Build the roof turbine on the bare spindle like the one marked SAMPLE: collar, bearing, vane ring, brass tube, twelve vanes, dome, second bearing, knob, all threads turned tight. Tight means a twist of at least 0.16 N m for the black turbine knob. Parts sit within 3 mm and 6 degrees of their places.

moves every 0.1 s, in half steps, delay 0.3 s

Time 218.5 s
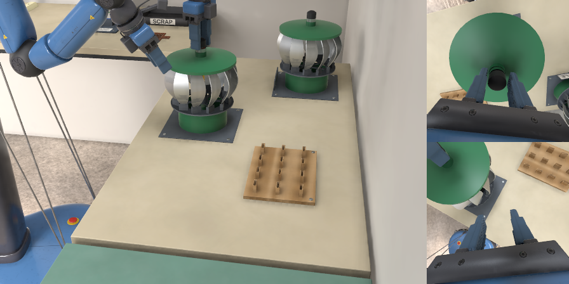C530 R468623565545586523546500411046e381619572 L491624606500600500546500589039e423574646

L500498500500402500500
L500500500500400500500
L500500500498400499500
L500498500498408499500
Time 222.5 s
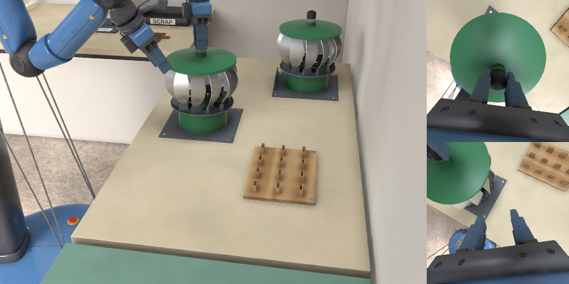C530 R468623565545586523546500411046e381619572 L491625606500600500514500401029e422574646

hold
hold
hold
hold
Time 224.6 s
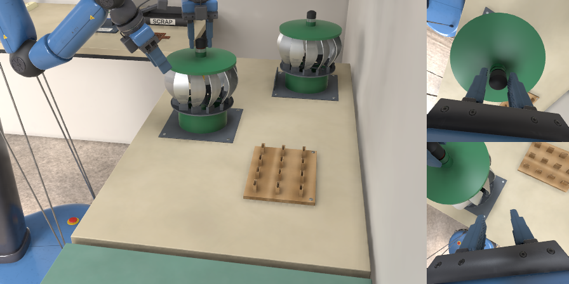C530 R468623565545586523546500411046e381619572 L491624606500600500597500523039e422574646

L500500500500400500500
L500500500500402500500
L500498500500400500500
L498498499500400500500
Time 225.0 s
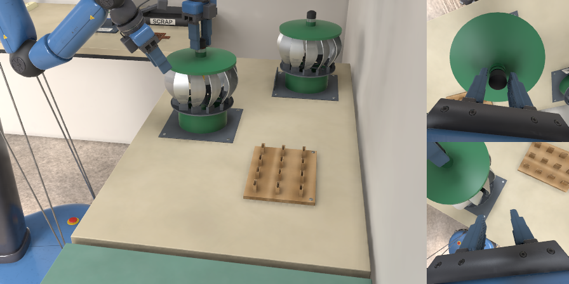C530 R468623565545586523546500411046e381619572 L491624606500600500554500584039e423574646

L497500501500400500500
L500500500500400500500
L500498500500400500500
L500498500498402499500
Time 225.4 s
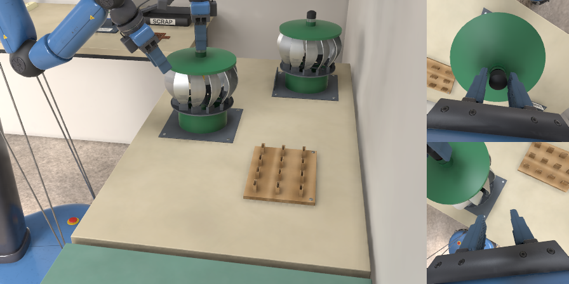C530 R468623565545586523546500411046e381619572 L491624606500600500481500598039e423573646

L500500500498408499500
L499500502500442500500
L499500502500480500500
hold
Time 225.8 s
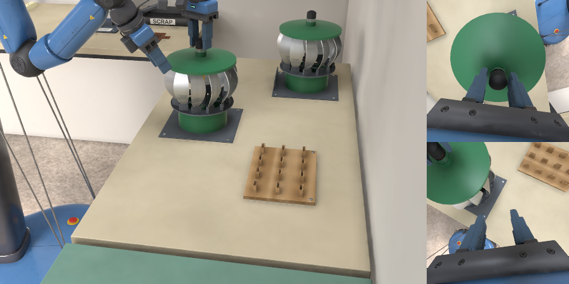C530 R468623565545586523546500411046e381619572 L491624606500600500419500559039e423574646

L500500500500500500461
hold
hold
hold
hold
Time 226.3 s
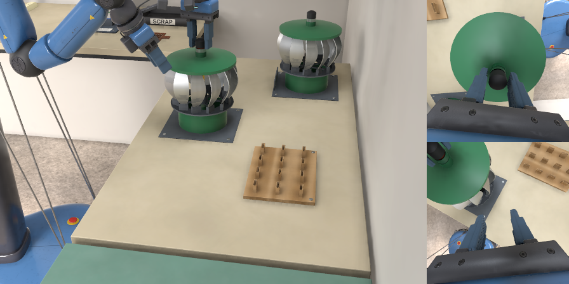C530 R468623565545586523546500411046e381619572 L491624606500600500410500544039e423574646

hold
L498498499500508500500
L498498499500544500500
L498498499500580500500
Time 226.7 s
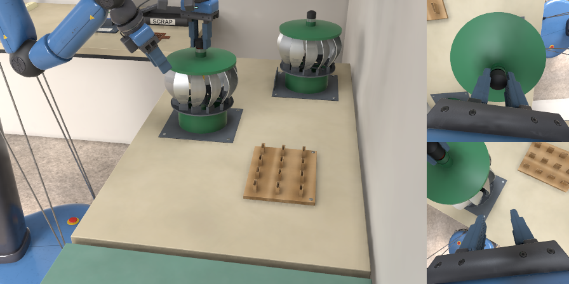C530 R468623565545586523546500411046e381619572 L491624606500600500410500544029e423574646

L498498499500596500500
L498498499500600500500
L498498499500600500500
L498498499500600500500
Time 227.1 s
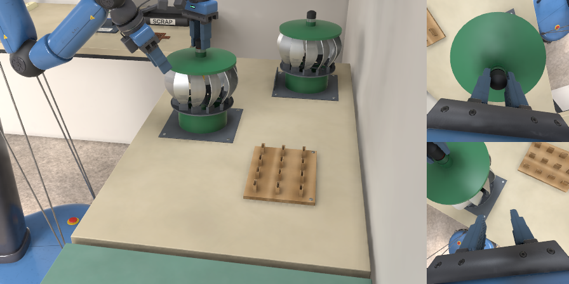C530 R468623565545587523546500411046e381619572 L491624606500600500429500570029e422574646

L498498499500600500500
L498498499500600500500
L498498499500600500500
L500498500500600500500
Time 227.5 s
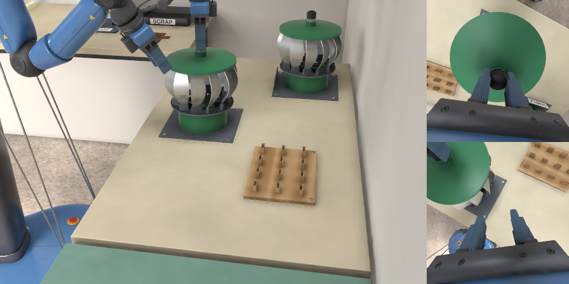C530 R468623565545587523546500411046e381619572 L491625606500600500506500600029e423574646

L499498502500600500500
L499498502500600500500
L500498500500600500500
L500498500500600500500
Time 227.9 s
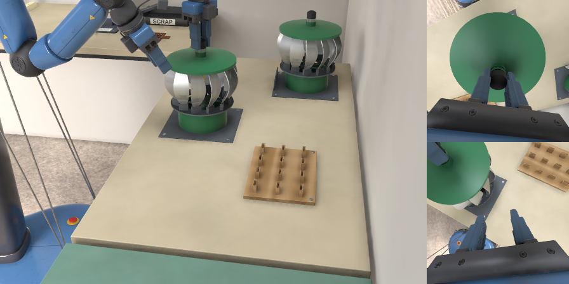C530 R468623565545587523546500411046e381619572 L491625606500600500574500567029e423573646

L500498500500600500500
L500498500500600500500
L500496500500598500500
L500496500500598500500
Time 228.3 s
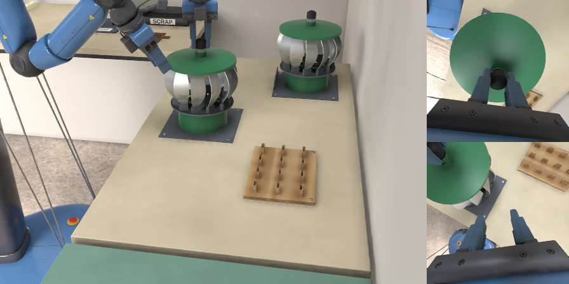C530 R468623565545586523546500411046e381619572 L491625606500600500600500498029e423573646

L500496500500600500500
L500496500500600500500
L500496500500600500500
L500496500500594500510
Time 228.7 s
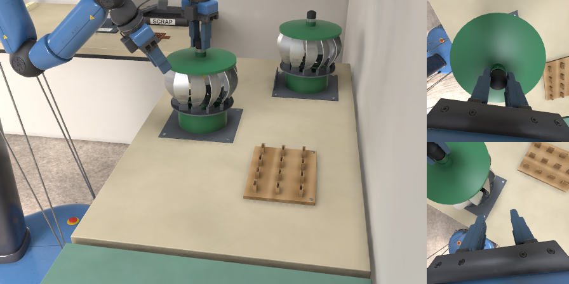C530 R468623565545587523546500411046e381619572 L491625606500600500571500430029e423574646

L500496500500558500500
L500496500500520500500
hold
hold
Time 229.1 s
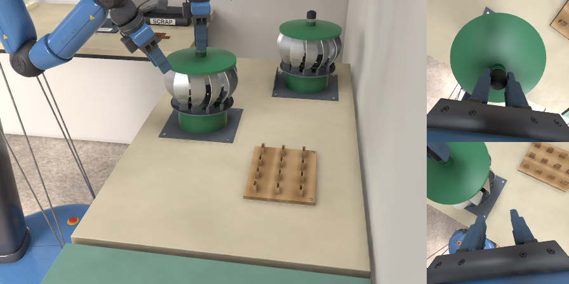C530 R468623565545587523546500411046e381619572 L491625606500600500514500401029e423574646

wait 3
L499500502
hold
L499500502
hold
hold
L500500500500458500500
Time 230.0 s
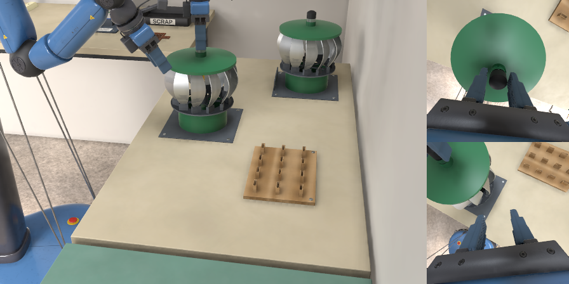C530 R468623565545587523546500411046e381619572 L491624606500600500505500400039e423574646

L500500500500416500500
L500500500500402500500
L500498500500400500500
L500498500500400500500
L498498499500400500500
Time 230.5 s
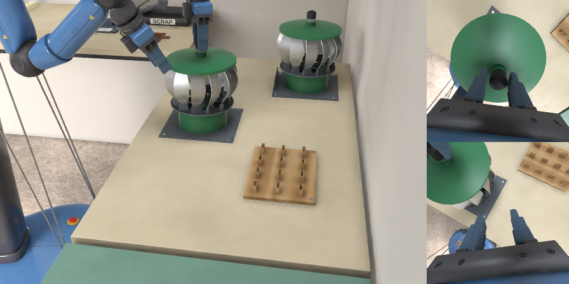C530 R468623565545586523546500411046e381619572 L491625606500600500527500404039e423574646

L498500499500400500500
L499500502500400500500
L499500502500400500500
L500500500500400500500
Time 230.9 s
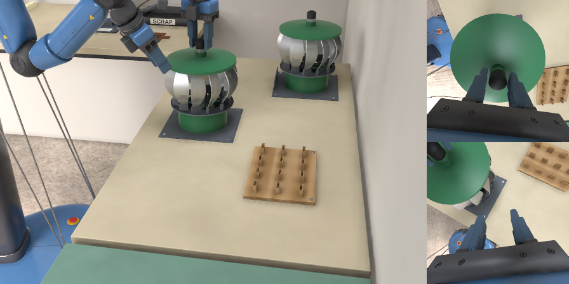C530 R468623565545586523546500411046e381619572 L491624606500600500591500458039e423574646

L500500500500402500500
L500498500500400500500
L498498499500400500500
L498500499500400500500
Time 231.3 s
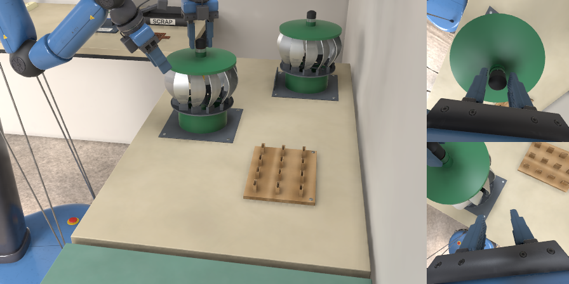C530 R468623565545586523546500411046e381619572 L491624606500600500597500523039e423574646

L499500502500400500500
L499500502500400500500
L500500500500400500500
L500500500500400500500
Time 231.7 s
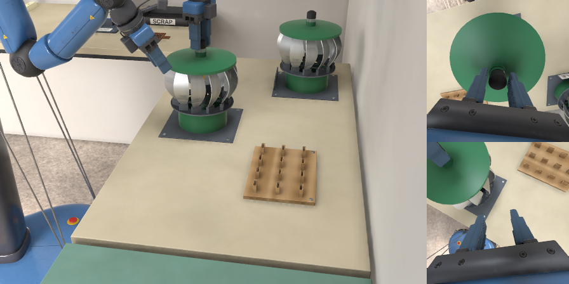C530 R468623565545586523546500411046e381619572 L491624606500600500546500589039e422574646

L500498500500402500500
L500498500500402500500
L500498500500400500500
L500498500500406500500
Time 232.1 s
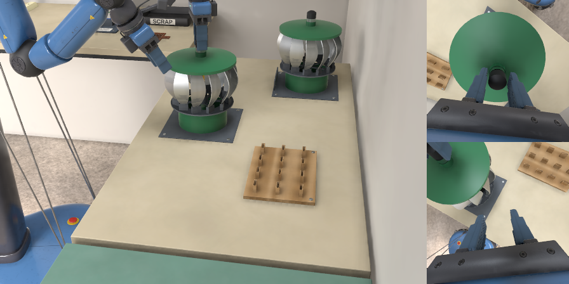C530 R468623565545586523546500411046e381619572 L491625606500600500481500598039e423574646

L500500500500442500500
hold
hold
L498498499500500500461
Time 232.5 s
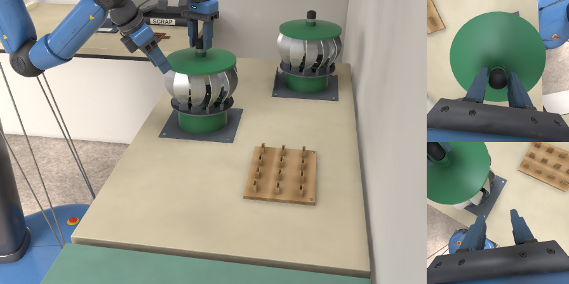C530 R468623565545586523546500411046e381619572 L491624606500600500415500552039e423573646

hold
hold
hold
hold
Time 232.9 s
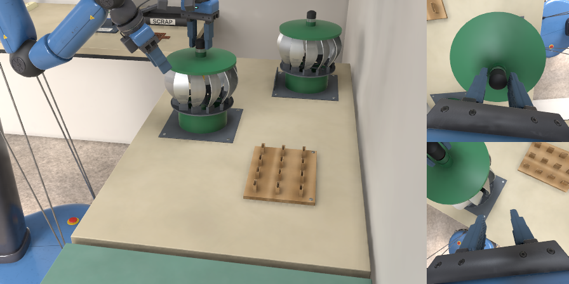C530 R468623565545586523546500411046e381619572 L491624606500600500410500544039e423573646

hold
L499500502498508499500
L499500502498542499500
L499500502500580500500
L499500502500596500500
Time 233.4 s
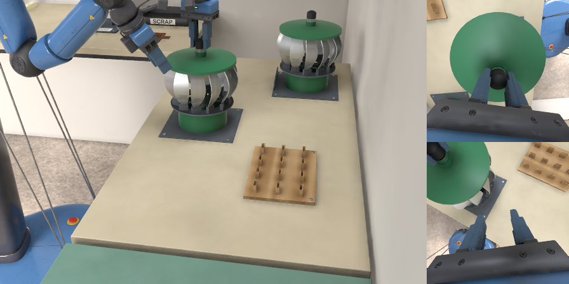C530 R468623565545587523546500411046e381619572 L491624606500600500411500545029e423573646

L499500502500600500500
L499500502500600500500
L499498502500600500500
L499498502500600500500
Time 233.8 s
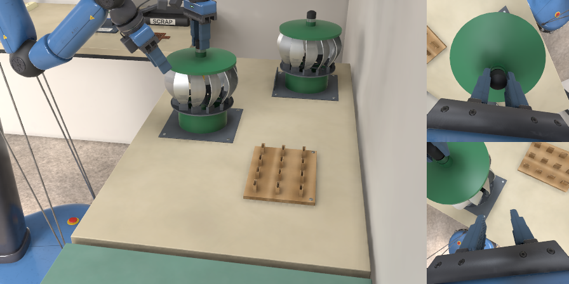C530 R468623565545586523546500411046e381619572 L491624606500600500451500587029e423573646

L499498502500600500500
L499498502500600500500
L499498502500600500500
L499498502500600500500
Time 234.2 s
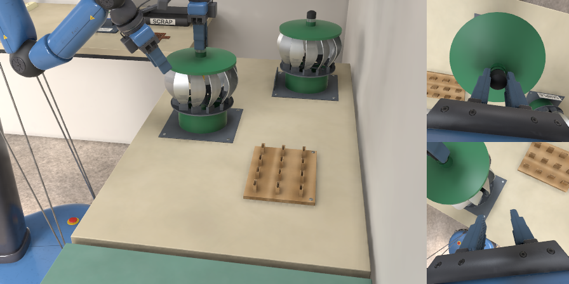C530 R468623565545587523546500411046e381619572 L491625606500600500525500597029e423574646

L499498502500600500500
L499498502500600500500
L499498502500600500500
L499498502500600500500
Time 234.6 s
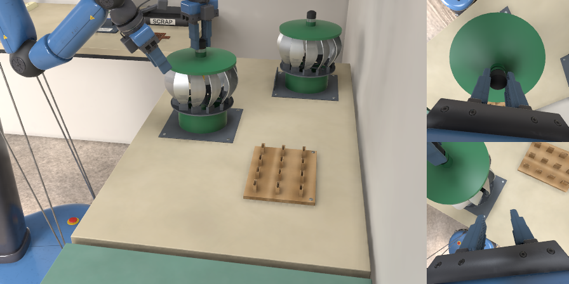C530 R468623565545586523546500411046e381619572 L491625606500600500580500560029e422574646

L499498502500600500500
L499498502500600500500
L499498502500600500500
L499498502500600500500
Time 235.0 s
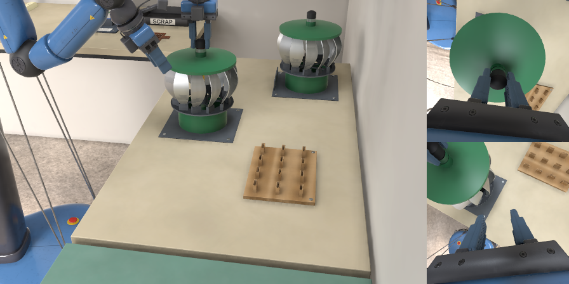C530 R468623565545586523546500411046e381619572 L491625606500600500598500479029e422574646

L499498502500600500500
L499498502502600501500
L499498502502592501510
L499498502500558500500
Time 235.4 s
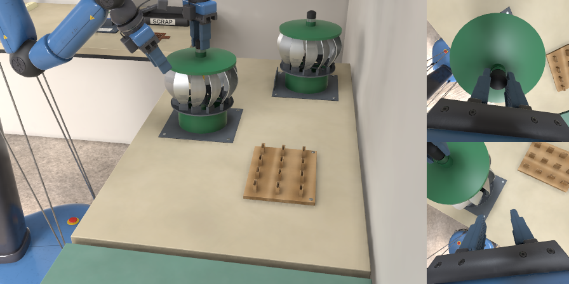C530 R468623565545586523546500411046e381619572 L491625606500600500556500417029e422574647

hold
hold
hold
hold
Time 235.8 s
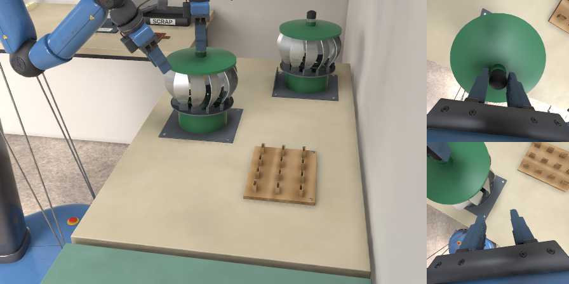C530 R468623565545586523546500411046e381619572 L491625606500600500506500400039e422574647

hold
hold
L501498498
hold
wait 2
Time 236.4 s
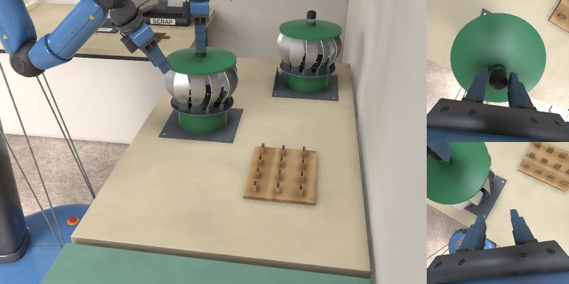C530 R468623565545586523546500411046e381619572 L491625606500600500506500400039e422574647

L498500499500458500500
L497500501500416500500
L499498502500402500500
L500498500500400500500
L500500500500400500500
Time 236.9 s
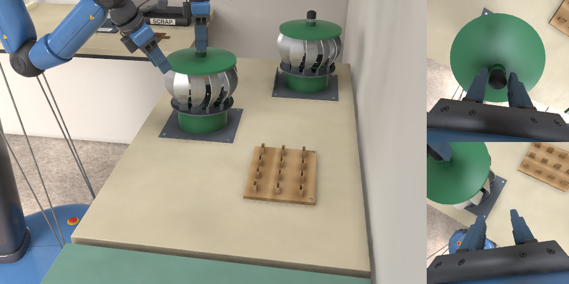C530 R468623565545586523546500411046e381619572 L491624606500600500519500402039e423574646

L500500500500402500500
L500500500500402500500
L500498500500400500500
L500498500500400500500
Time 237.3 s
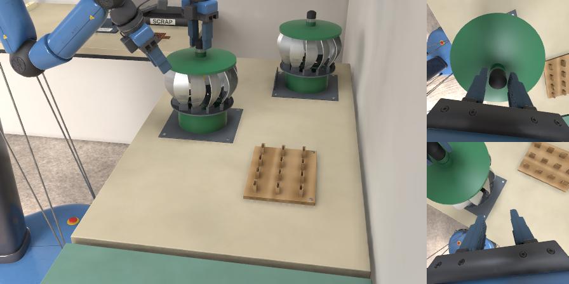C530 R468623565545586523546500411046e381619572 L491624606500600500581500441039e423574646

L499500502500400500500
L497500501500400500500
L498500499500400500500
L500500500500400500500
